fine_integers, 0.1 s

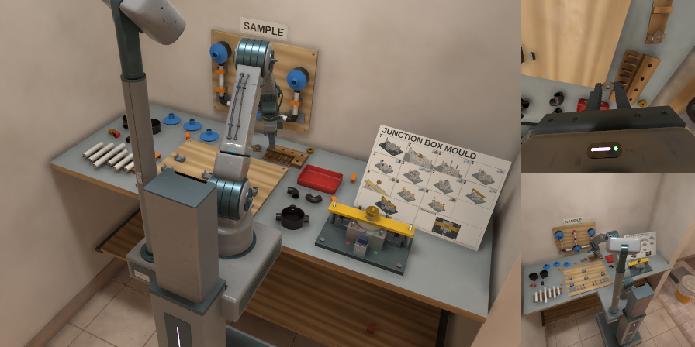R 578 95 963, 12 -8 -99, 92 38 8, 23. Base. Camera -770 -467 1868, 74 33 -58, 43 -90 4
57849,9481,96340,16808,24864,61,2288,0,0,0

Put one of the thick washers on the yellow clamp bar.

54110,3894,97020,17372,23954,-820,1380,6,0,-1
